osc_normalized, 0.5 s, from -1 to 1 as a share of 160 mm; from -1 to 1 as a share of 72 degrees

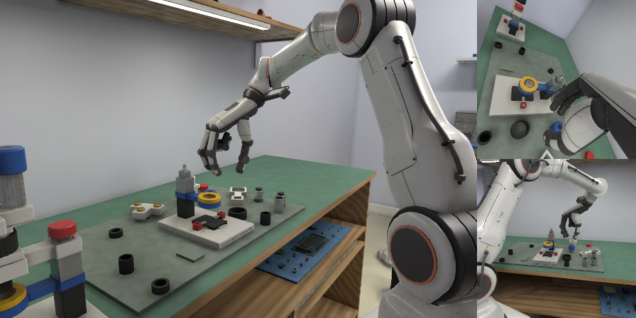R 640 -34 142, -1 1 -100, 26 97 0, 45, tips 21 34 176, 33 99 178, 9 100 178, -14 57 94, -31 55 85. Base. Camera -117 462 359, 80 -56 -21, -57 -82 1

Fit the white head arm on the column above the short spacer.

[0.250, -0.344, -0.412, 0.002, 0.005, -0.247, 0.34, 0.000, 0.000, 0.000, 0.000, 0.000, 0.000, 0.000, 0.000, 0.000, 0.000, 0.000, 0.000, 0.000, 0.000, 0.000, 0.000, 0.000, 0.000]
